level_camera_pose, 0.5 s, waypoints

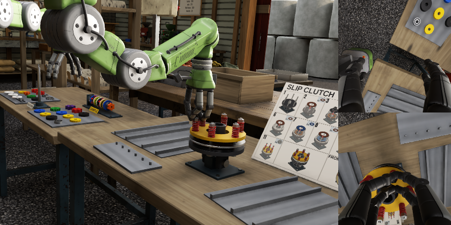R 102 263 1121, -1 100 0, -43 0 90, 0, tips 20 1 139, 18 6 144, -18 5 145, -18 -4 146. L -431 214 1585, 1 100 0, 46 -1 89, 126, tips 19 74 147, 18 -74 147, -18 -74 146, -18 74 147. Base. Camera 1250, 1 22 98, 100 -6 0
R525566530499600500457500590000t500500500i500500500m500500500r500500500 L392554646501600500546499589126t500500500i500500500m500500500r500500500 B500500500

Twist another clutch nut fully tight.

R528565530499600500463500593002t498492508i500505503m500499502r500500501 L393554646500600500546499589126t500499501i500501500r500501499
